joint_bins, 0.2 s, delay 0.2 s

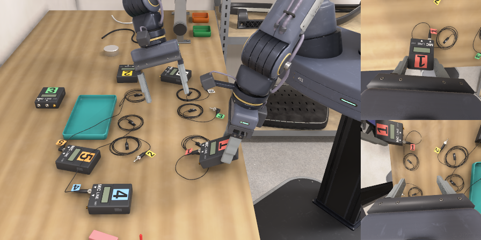R joints 51 54 54 94 135 -57 -35, 488 -239 107, 1 42 -91, 79 -56 -25, 84. L joints -54 66 -43 98 53 32 120, 483 -27 75, 17 -16 -97, -71 -70 0, 64. Torso joints 564. Camera 943 402 586, -50 -64 -58, -79 61 0

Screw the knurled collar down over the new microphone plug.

131 124 126 133 128 137 138 195 144 119 148 136 143 105 105 125 128
